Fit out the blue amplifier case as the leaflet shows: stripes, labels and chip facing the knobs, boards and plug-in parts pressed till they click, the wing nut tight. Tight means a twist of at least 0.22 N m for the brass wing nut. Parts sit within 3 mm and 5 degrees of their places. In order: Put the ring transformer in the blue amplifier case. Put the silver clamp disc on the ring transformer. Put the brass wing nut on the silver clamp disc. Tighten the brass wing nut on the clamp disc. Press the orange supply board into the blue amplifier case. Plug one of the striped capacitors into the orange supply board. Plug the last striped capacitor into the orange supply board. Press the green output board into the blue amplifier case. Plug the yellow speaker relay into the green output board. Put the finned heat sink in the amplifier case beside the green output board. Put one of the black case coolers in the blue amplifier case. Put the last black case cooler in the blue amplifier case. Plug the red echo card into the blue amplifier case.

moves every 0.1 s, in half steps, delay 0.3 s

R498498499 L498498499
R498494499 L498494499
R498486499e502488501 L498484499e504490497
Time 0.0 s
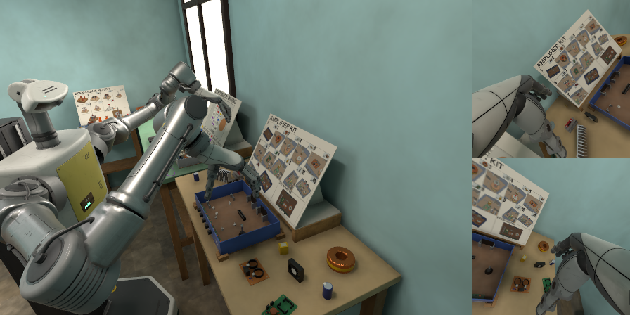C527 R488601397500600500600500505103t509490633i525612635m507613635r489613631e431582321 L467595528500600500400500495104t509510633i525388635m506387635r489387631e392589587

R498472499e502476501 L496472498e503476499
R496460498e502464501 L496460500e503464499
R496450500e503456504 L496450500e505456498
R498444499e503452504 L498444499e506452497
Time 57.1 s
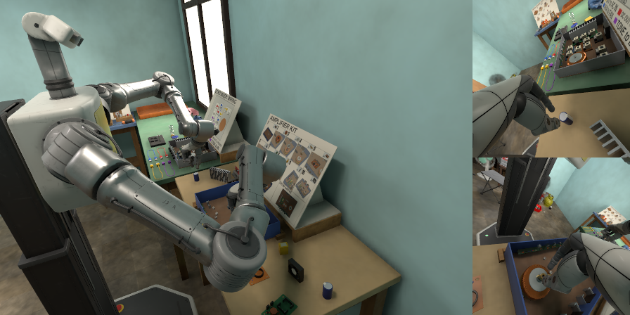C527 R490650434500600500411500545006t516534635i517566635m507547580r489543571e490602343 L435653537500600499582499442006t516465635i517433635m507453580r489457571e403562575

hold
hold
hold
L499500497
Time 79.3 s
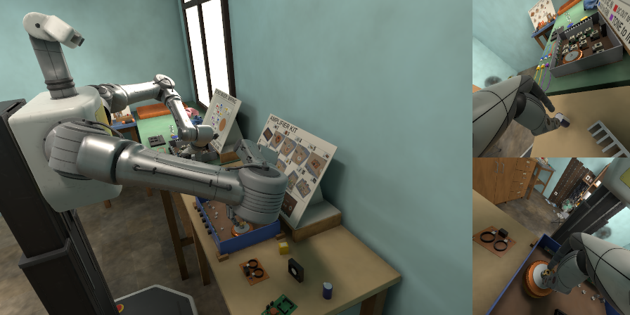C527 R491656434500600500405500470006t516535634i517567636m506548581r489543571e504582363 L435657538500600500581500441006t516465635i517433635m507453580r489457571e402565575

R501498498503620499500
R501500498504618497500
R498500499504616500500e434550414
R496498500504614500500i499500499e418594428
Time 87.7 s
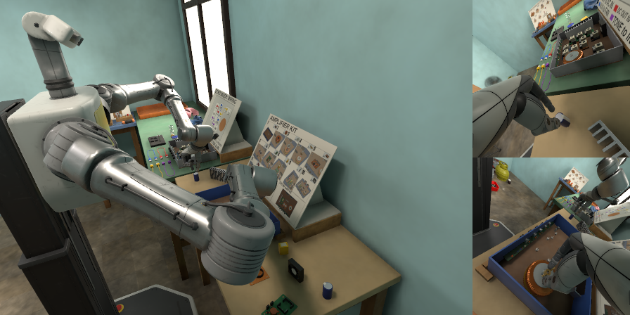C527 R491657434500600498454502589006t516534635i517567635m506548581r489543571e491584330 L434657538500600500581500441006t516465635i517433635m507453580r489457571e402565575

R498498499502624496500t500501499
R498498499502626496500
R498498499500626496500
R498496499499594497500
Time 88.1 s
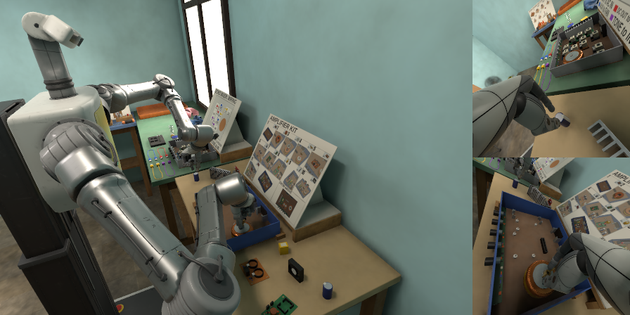C527 R491657434499600499537502593007t516534635i517567635m506548581r489543571e474607323 L435657538500600500581500441006t516465635i517433635m507453580r489457571e402565575

R497496501497546496500
hold
R498498499t500502500
hold
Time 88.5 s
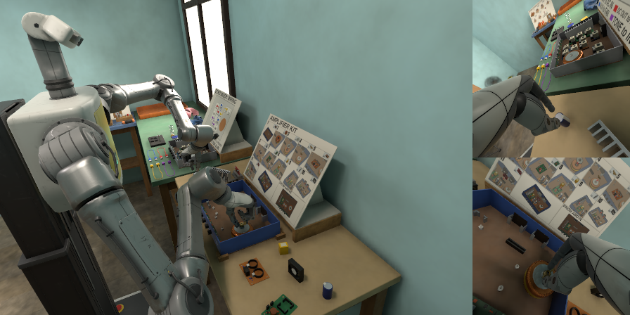C527 R491657434499600501593501536007t516534634i517566635m506548581r489543571e460633339 L435657538500600500581500441006t516465635i517433635m507453580r489457571e402565574

R498494499500470500500
R500486500500422500500
R500478500500388500500t500502499
R499476497502378501500t500501500
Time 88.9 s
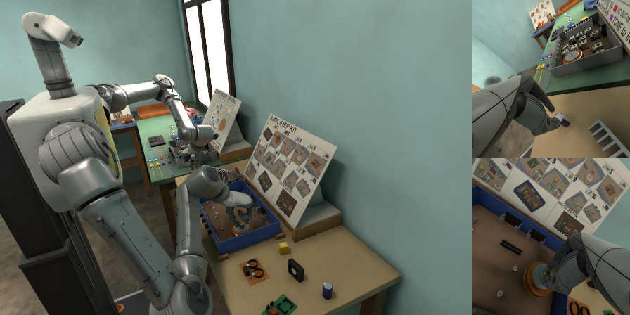C527 R491657434500600500595500531007t516534634i517566635m506548581r489543571e459634342 L435657538500600500581500441006t516465635i517433635m507453580r489457571e402565574

R497476496503376504500t500499500
R499480497503376504500
R500486500503380504500
R501492498503386504500
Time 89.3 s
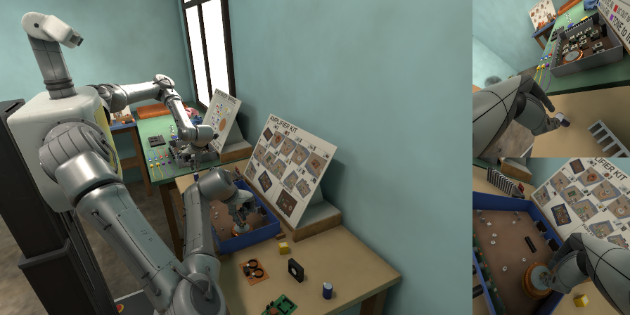C527 R491654434501600498553501585005t516536634i517566635m506548581r489543571e471614326 L435657538500600500581500441006t516465635i517433635m507453580r489457571e402565574

R500492500503386504500
R499492502503382504500
R496492503500378504500
R495494502498376504500
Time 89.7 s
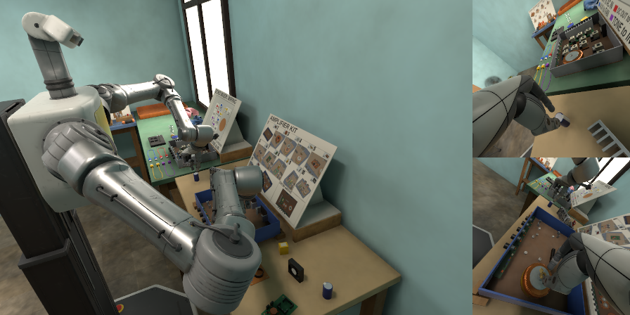C527 R491652434502600498469502595006t516534634i517566635m506548581r489543571e488585326 L435657538500600500581500441006t516465635i517433635m507453580r489457571e402565575

R496496500498376504500
R496500500497376501500
R497506501497376501500
R497514501496376500500e517504610
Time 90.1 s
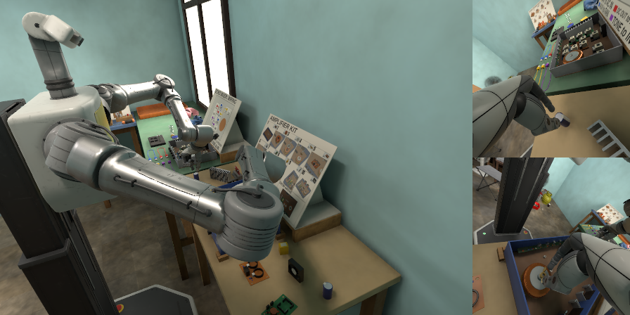C527 R491651434501600501407501537006t516534634i517566635m506548581r489543571e499581344 L435657538500600500581500441006t516465635i517433635m507453580r489457571e402565574

R497518501496398498500e514488591
R497518501498444499500e510480555
R498514499498502499500e503490515
R499508497498560499500e497504471
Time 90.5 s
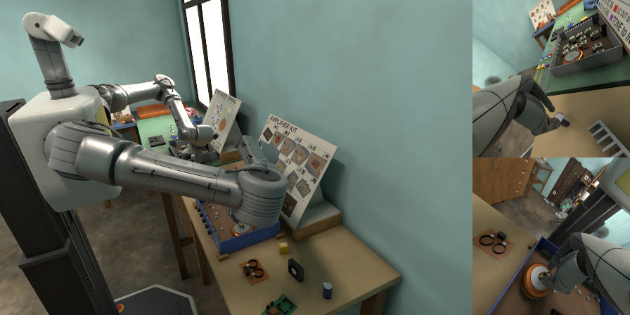C527 R491653434500600501413500451006t516534634i517566635m506548581r489543571e504582366 L435657538500600500581500441006t516465635i517433635m507453580r489457571e402565575

R499504497500596500500e489520435
R499500497502608501500
R499498497502610501500
R500498500502610501500
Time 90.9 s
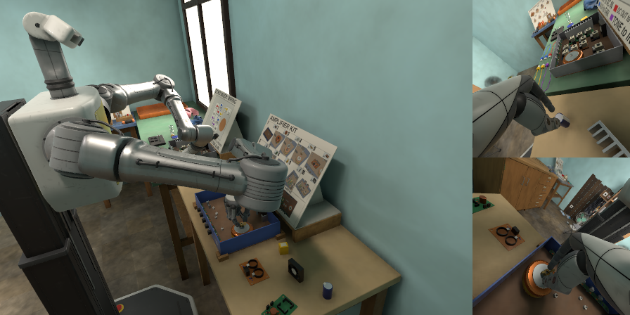C527 R491656434500600500416500446006t516534634i517566635m506548581r489543571e505580369 L434657538500600500581500441006t516465635i517433635m507453580r489457571e402565575

R500500500503610499500
R501498498503610499500
R501498498503610499500
R499500497503610499500
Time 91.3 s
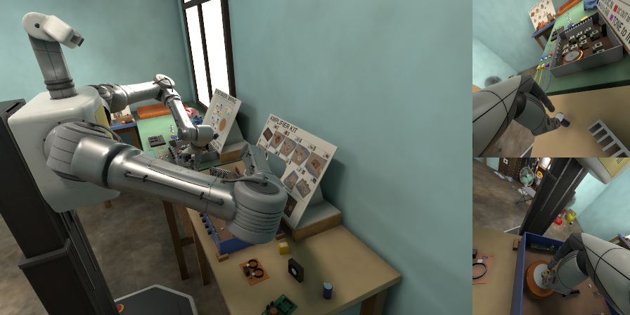C527 R491657434500600499402500522006t516534634i517566635m506548581r489543571e501582351 L435657538500600500581500441006t516465635i517433635m507453580r489457571e402565575

R498500499503608499500
R498498499504608500500
R498496499505590498500
R498496499504550497500
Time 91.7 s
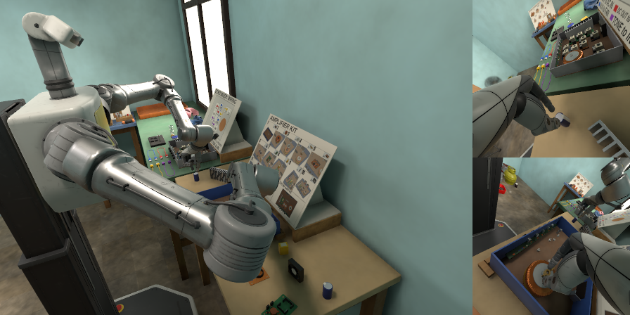C527 R491657434500600498448502585007t516534634i517567635m506548581r489543571e493583332 L434657538500600500581500441006t516465635i517433635m507453580r489457571e402565575

Rt500501500
hold
hold
R498500499t501504500i500497500
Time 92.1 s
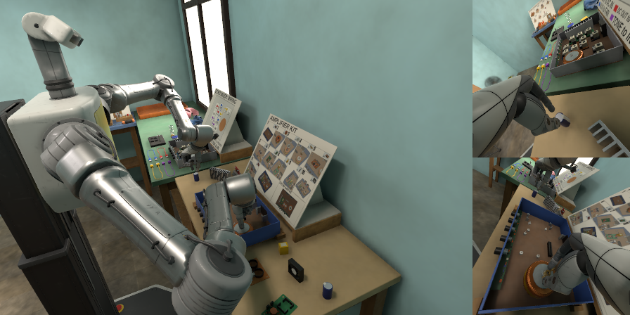C527 R491657434499600499505501600007t516534634i517567636m506548581r489543571e482594322 L434657538500600500581500441006t516465635i517433635m507453580r489457571e402565575

R498502499t501506500i500495500
Rt501506500
R498502499
Rt501514495i502487495m500499498r500500499
